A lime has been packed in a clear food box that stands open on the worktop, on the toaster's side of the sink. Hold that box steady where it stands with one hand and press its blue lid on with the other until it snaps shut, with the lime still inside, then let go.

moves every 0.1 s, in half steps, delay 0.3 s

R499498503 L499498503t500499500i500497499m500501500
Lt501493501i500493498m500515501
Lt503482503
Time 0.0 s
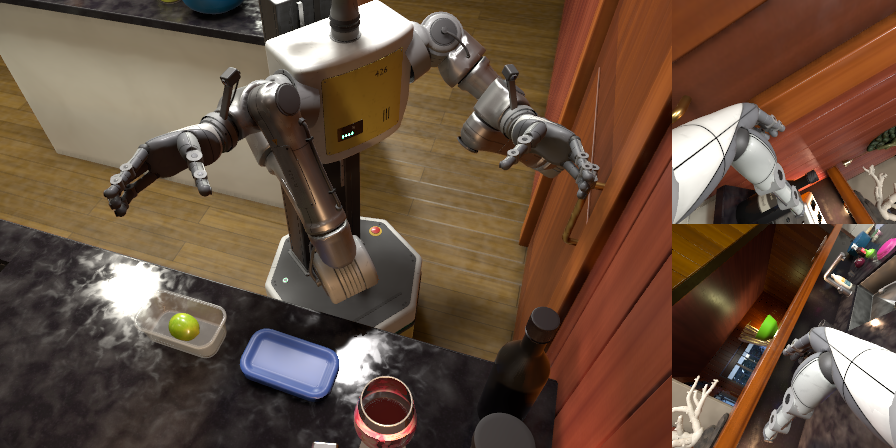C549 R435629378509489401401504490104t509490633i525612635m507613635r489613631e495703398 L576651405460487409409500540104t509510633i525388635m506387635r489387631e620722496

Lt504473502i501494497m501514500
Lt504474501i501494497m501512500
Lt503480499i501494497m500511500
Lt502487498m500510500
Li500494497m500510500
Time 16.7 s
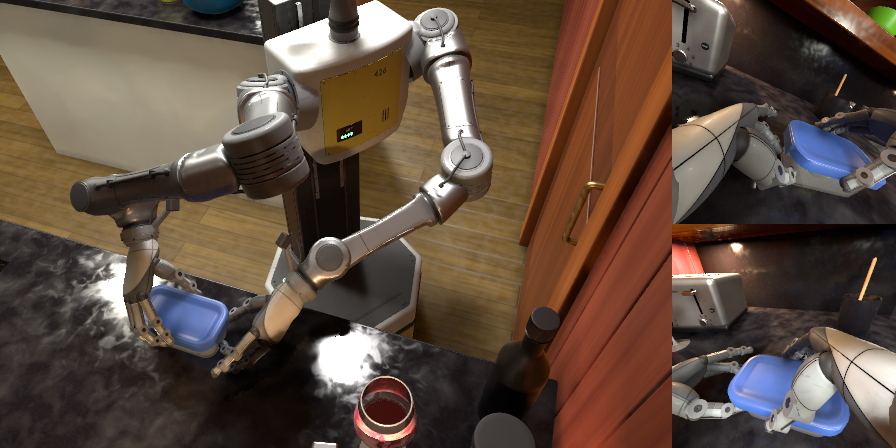C549 R422708377554580473465492407092t510497634i525606636m507606635r490606631e470629396 L440718374412547502506506600062t515471634i528357617m506428635r489387631e557692450

R503500501t495534500i499480502m501489500 Lt500498500
R503504501t495535500i499479502 Lm500499501
R503508503t495536499 L497496503t500499500
R503512503t495536499 L496498502m499500500
R503516503t495535499m500488500 L496498502t500499499
R503520501t495535499i498478502r500496501 Lt500498499m499500499
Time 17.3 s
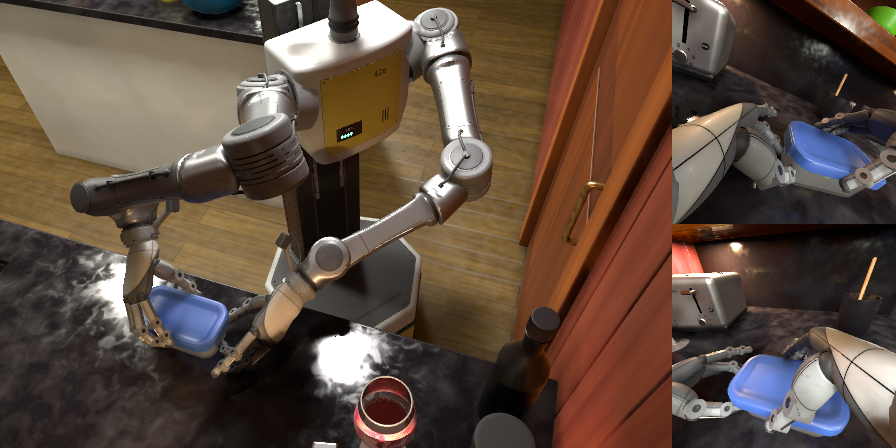C549 R422708377554580473465492407092t510497634i525606636m507606635r490606631e469630396 L440718374412547502505506600061t515469633i528357617m507427636r489387631e557692450

R503524501t501535500i498481502m499489500r498493501
R503528501t501535500 Lm501501499
R500500500t501535500 L500500500
Rt501535500 Lm501500500
R502502499t501535500 Lm501500501
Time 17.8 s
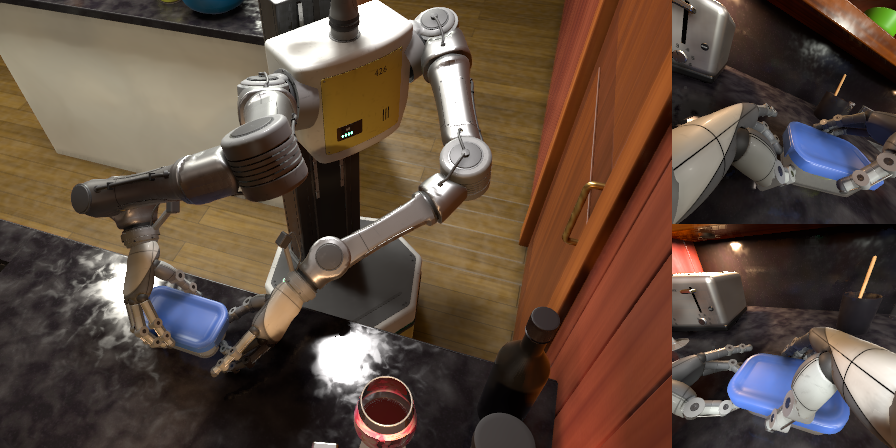C549 R422710377554580473465492407092t510498634i526607636m508607635r491607631e469631395 L440717374412547502506506600060t515469633i528357617m506427635r489387631e557692450

Rt501536500m499490501 Lm500500501
Rt501536500
Rt501536500 Lt500498499m499500500
Rt501536500 L499498503
R503500503t501536500
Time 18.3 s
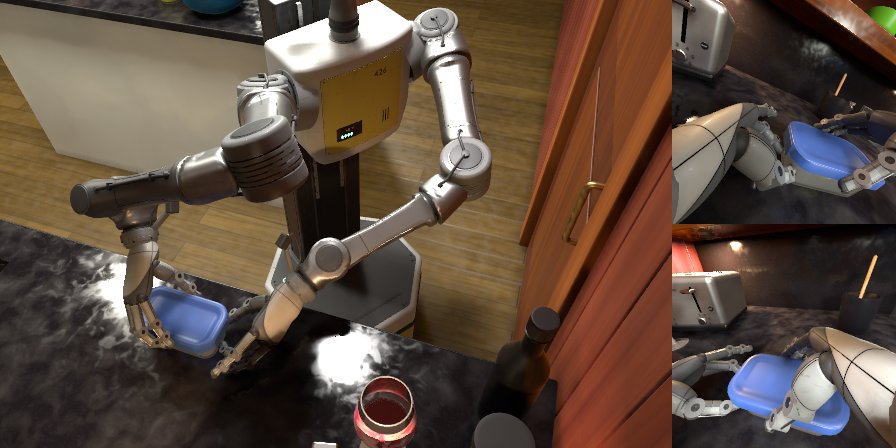C549 R422709377554580474465493407092t510498634i525606636m507606635r489606631e469630395 L440718374412547502506506600060t516469633i528357617m507428635r489387631e557692450

R503496503t500536499
R503496503t500536499
R503496503t500536499 Lm501501500
Rt500536499 Lm501500500
Rt500535499m501489500
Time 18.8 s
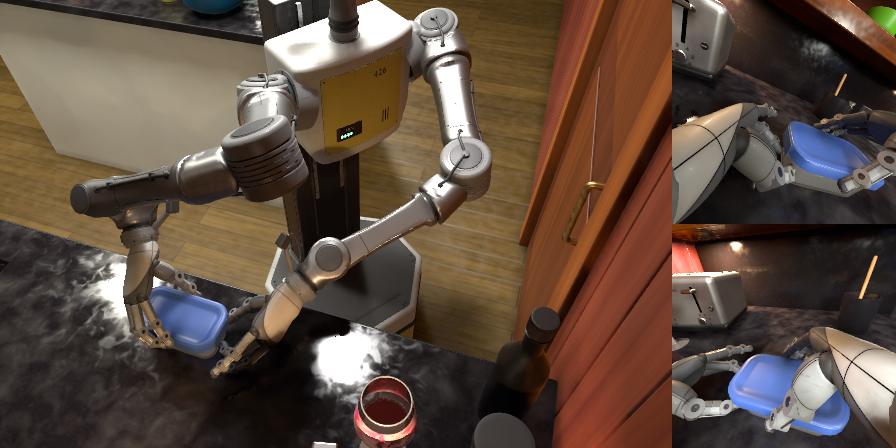C549 R422709377554580474465493407092t510498634i525606636m506607635r489606631e469630396 L440718374412547502506506600060t516468632i528357617m506428635r489387631e557692450

Rt499521502i500493502m500500501r500504500
Rt498487497i501514495m499514497r498514497
Rt498489498i500514495m498514497r497514496
Rt498487497i500514495m498514497r498514496 Lm500502499
Rt499489496i500508497m500508499 Lm499502499
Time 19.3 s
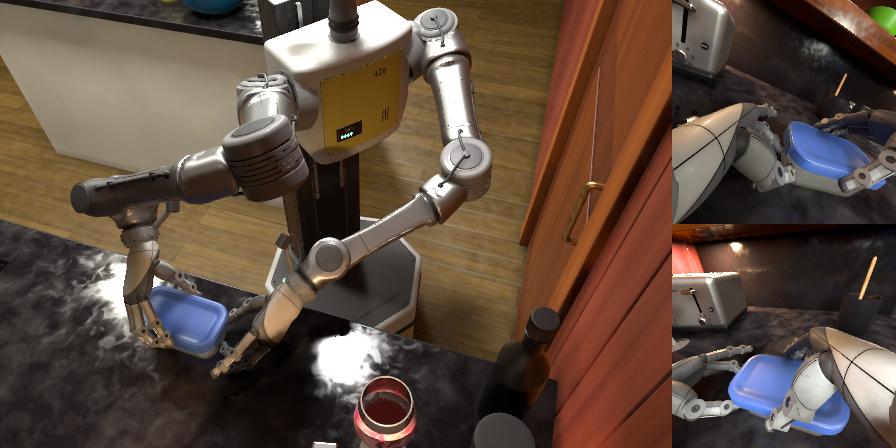C549 R422709377554580473465492407093t510499634i525607636m507608635r489607631e470630396 L440718373412547502506506600059t516468632i528357617m507427635r489387631e557692450

Rt499495498i501505498m501504500r501503500
Rm501503501r501502500 Lm500500501
Ri500501500m501503501
Rr500501500
Lm500499500
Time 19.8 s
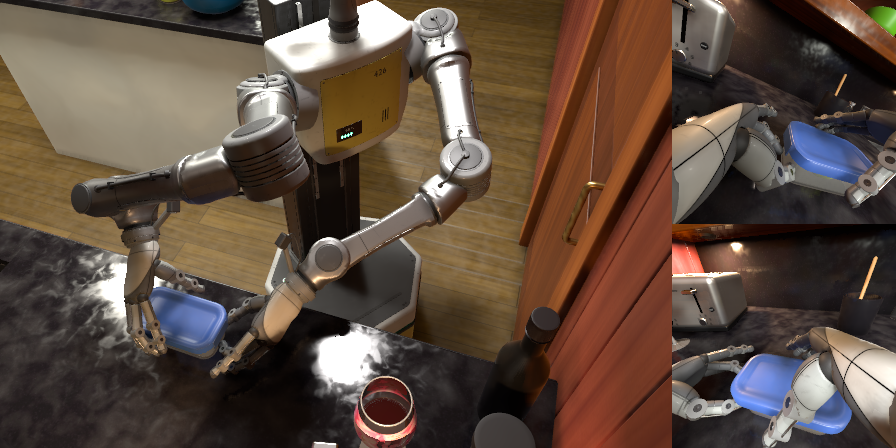C549 R422709377554580473465492407104t508483630i526625630m505625632r486625627e470630396 L440718374412547502506506600058t516467632i528357617m506429635r489387631e557692450

Lm500498500
Lm500499500
hold
hold
R499486503499500498500 L512494503
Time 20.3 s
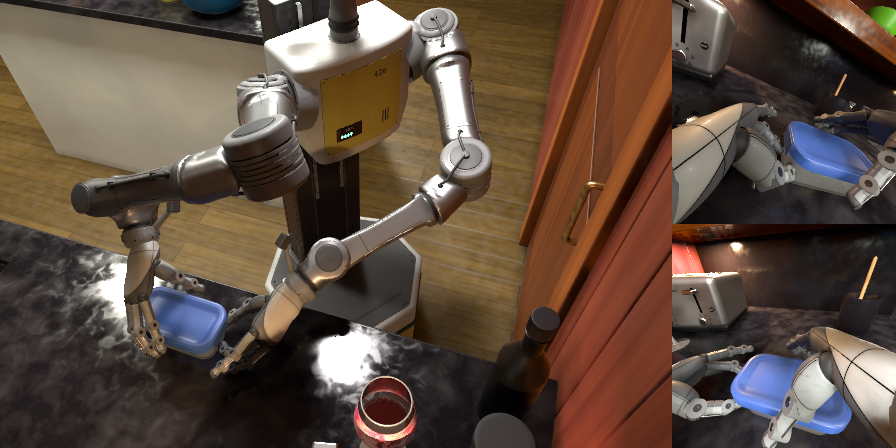C549 R422709377554580473465492407104t508483630i526626629m506628633r487626627e470630396 L440718374412547502506506600058t516467632i528357617m506428635r489387631e557692450

R499468503500500496500 L528490505
R496444506500500491500 L551480506
R494422511501500487500e481432537 L567472508
R483414521500498485500e463418545 L566456506
R472416532499498483500e450422546 L551438506
R465428535499500483500e445430548 L533432505
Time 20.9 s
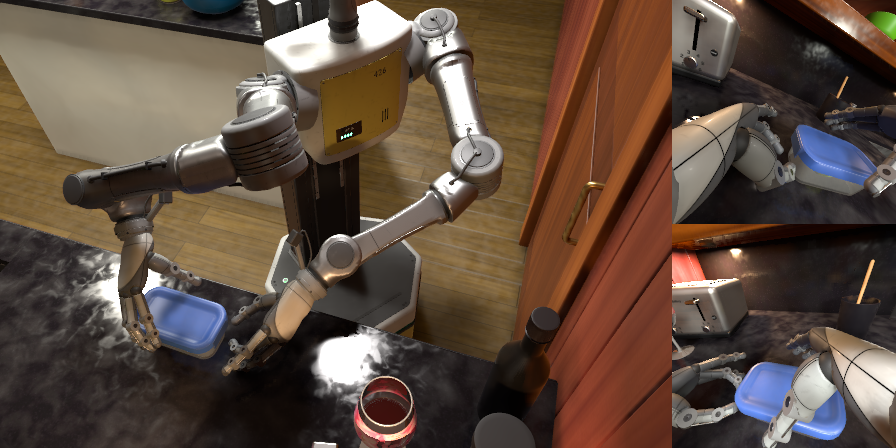C549 R422703377556578474465494407104t508483630i526626629m506628633r487626627e470626398 L445716374412547502505506600058t516467632i528357617m507427636r489387631e563691451

R469440533500500485500e451444543 L521436504
R476454530500500489500e463458536 L515448504
R485464522499498494500e470460535 L512462503
R493478514500500496500e477470527 L508478503
Re490488511 L503488503
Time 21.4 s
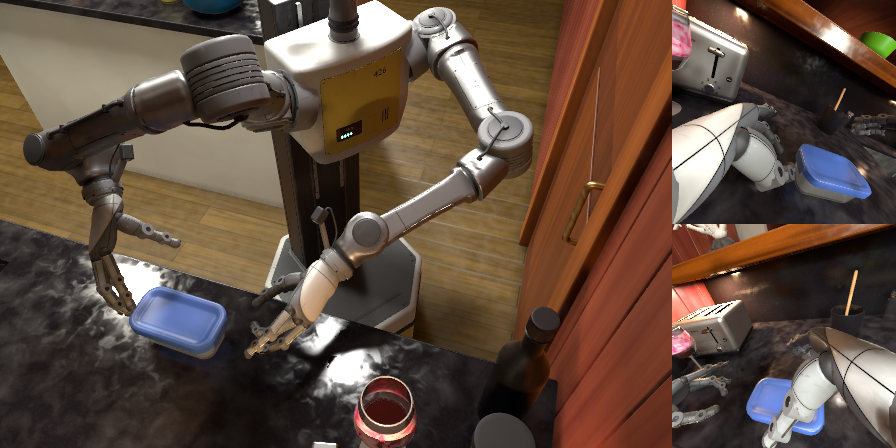C549 R415682384568569474465499406104t508483630i526626629m506628633r487626627e458607410 L457701375412547502506506600058t516467632i528357617m507427636r489387631e574677451

R499498503500500500500 L501496502
hold
hold
hold
hold
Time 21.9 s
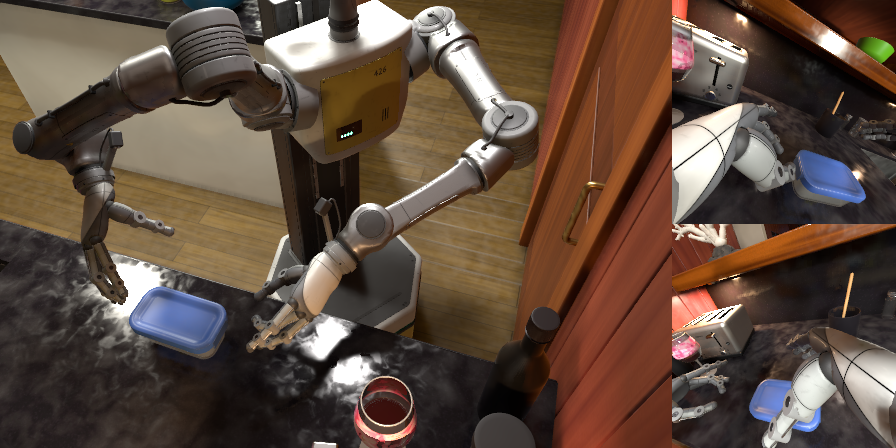C549 R414679386569567474465500406104t508483630i526626629m506628633r487626627e453601415 L459697374412547502506506600058t516467632i528357617m507427636r489387631e576672452

R501496506
hold
hold
hold
R501498502
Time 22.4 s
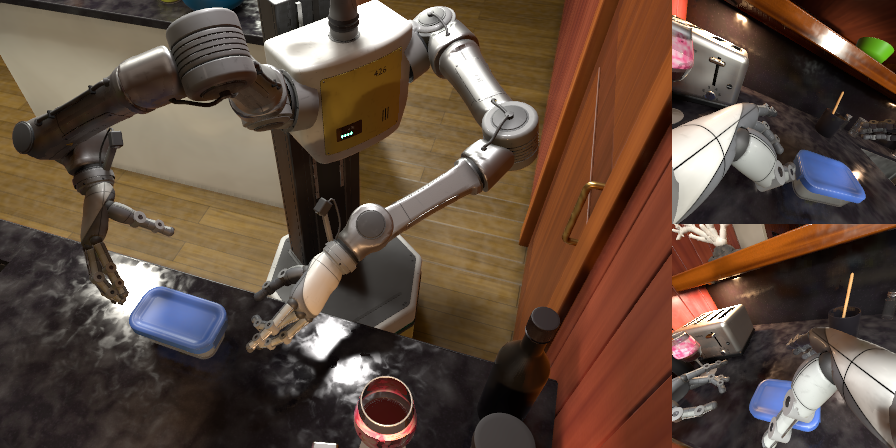C549 R414679386569567474465500406104t508483630i526626629m506628633r487626627e453601415 L459697374412547502506506600058t516467632i528357617m507427636r489387631e576672452

hold
hold
hold
hold
hold
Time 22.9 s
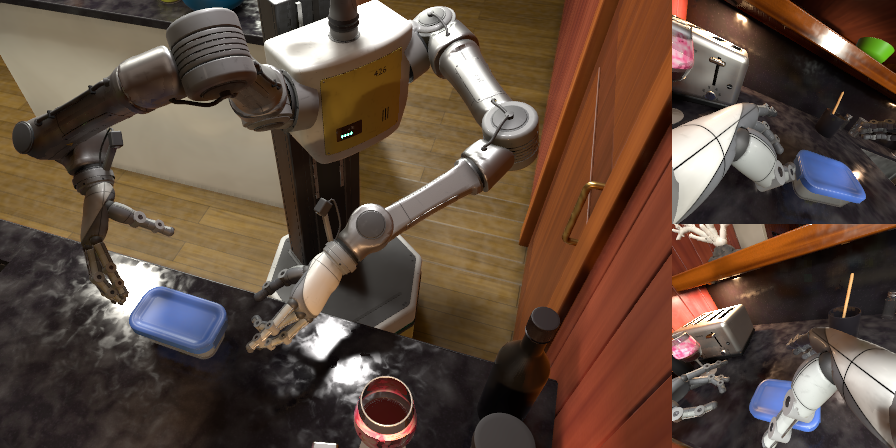C549 R414679386569567474465500406104t508483630i526626629m506628633r487626627e453601415 L459697374412547502506506600058t516467632i528357617m507427636r489387631e576672452

hold
hold
hold
hold
hold
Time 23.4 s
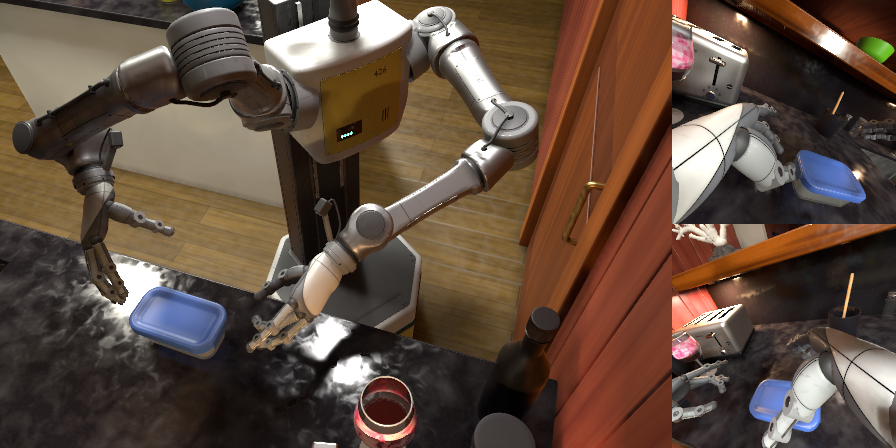C549 R414679386569567474465500406104t508483630i526626629m506628633r487626627e453601415 L459697374412547502506506600058t516467632i528357617m507427636r489387631e576672452

done
